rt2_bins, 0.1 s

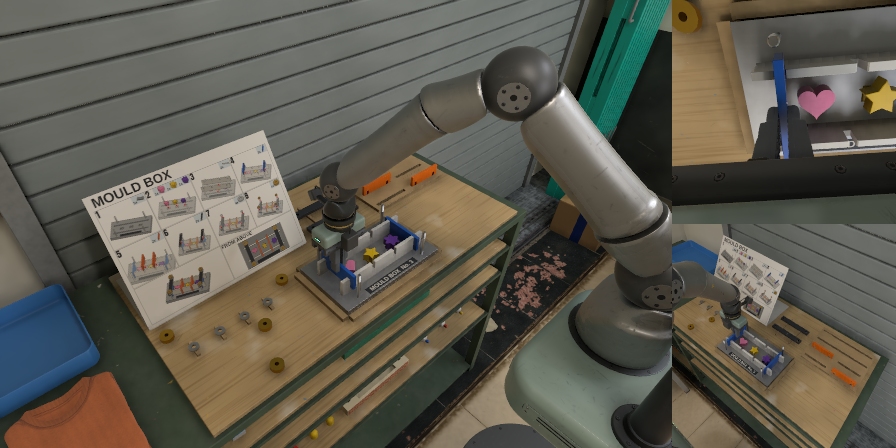R 533 242 83, 1 0 -100, 2 -100 0, 7. Camera -15 710 807, 59 -49 -64, -65 -76 0

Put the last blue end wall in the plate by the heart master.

0 128 128 125 128 128 128 255
